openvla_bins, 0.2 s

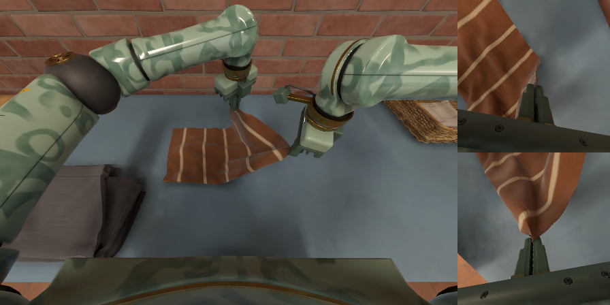R 167 -5 387, -3 48 88, 34 -82 46, 2. L 19 -152 494, 0 41 91, 78 -58 26, 3. Base. Head 0 56. Camera 497, 0 -56 -83

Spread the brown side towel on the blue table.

134 104 121 133 121 121 0 117 116 112 133 123 108 0 128 128 128 128 128
